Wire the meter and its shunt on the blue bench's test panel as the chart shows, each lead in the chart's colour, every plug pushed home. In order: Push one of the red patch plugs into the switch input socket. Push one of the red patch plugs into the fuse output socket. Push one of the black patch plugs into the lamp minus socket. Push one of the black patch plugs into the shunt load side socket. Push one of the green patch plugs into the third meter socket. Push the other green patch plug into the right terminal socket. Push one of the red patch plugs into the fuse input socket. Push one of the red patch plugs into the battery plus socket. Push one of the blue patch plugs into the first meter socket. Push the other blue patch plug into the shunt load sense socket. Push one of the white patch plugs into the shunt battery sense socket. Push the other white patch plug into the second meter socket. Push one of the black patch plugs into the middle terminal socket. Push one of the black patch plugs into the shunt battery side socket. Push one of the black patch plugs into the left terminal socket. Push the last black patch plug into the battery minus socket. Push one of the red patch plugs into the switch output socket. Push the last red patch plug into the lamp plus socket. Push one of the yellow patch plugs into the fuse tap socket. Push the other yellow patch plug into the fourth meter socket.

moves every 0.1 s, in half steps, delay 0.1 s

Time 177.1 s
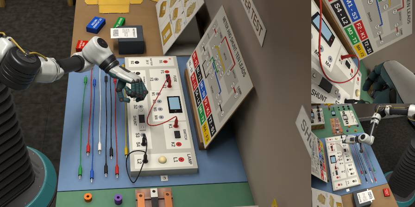C544 R492751508512581442598480491008t517530607i518563608m506544574r490540566l478539559e413689479

R471498544511500495500
R452498570518498496500
R440500585526496496500
R431508590530492495500
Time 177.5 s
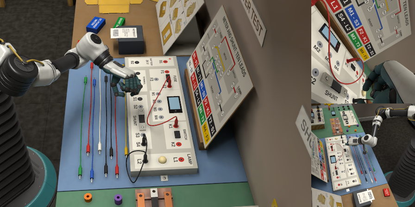C544 R486751518514585450597478490008t517530607i518563608m506544574r490540566l478539559e410695480

R427518588536488497500
R428526578537486498500
R430534569539486502500
R434538565539486502500
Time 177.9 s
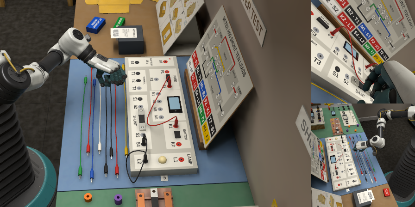C544 R472755534519594472597478493008t517530607i518563608m506544574r490540566l478539559e403703478

R438540562540486503500
R440538559539486502500
R442536558539486502500
R441536556540486503500
